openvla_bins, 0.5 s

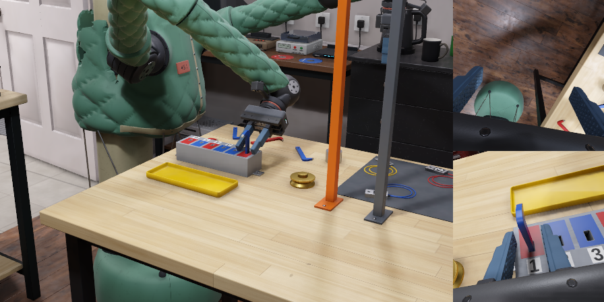R 52 -10 1537, -48 72 -51, -84 -20 51, 32. L 465 -272 1766, 0 94 35, -41 32 -85, 110. Camera 588, 0 -94 -35

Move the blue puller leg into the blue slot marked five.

127 127 127 128 128 128 75 128 128 127 128 128 128 255
